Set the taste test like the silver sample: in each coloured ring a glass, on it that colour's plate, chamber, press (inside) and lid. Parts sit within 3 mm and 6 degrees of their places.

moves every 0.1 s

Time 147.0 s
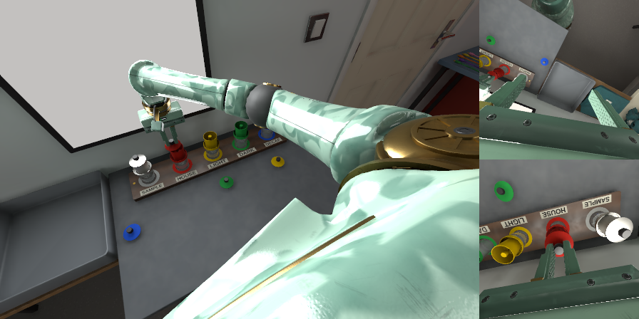C553 R448620362500600499411500455016e517567340 L417545274501600499425500434110e394491205 E459552

R501498511
hold
R500500500501500500500
R500500500
R500500499
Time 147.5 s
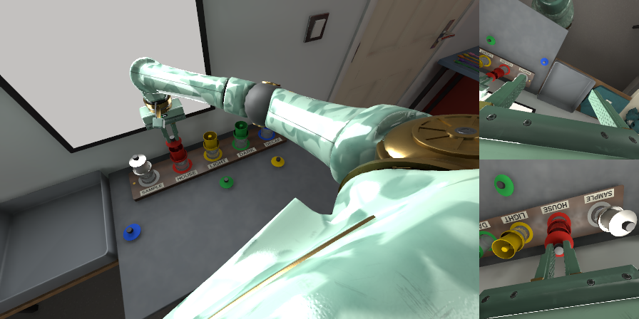C553 R448620364500600500411500455016e516566340 L417545274501600499425500434110e394491205 E459552

R500505499
R501511500
R500514500
R500513500
R500510499
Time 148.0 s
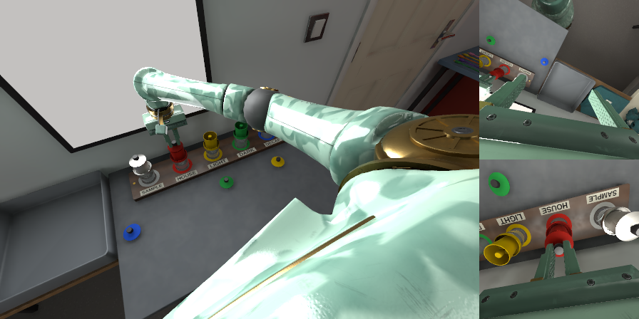C553 R448626364500600500411500455016e516569338 L417545274501600499425500434110e394491205 E459552

R500505499
hold
R501500500
hold
hold
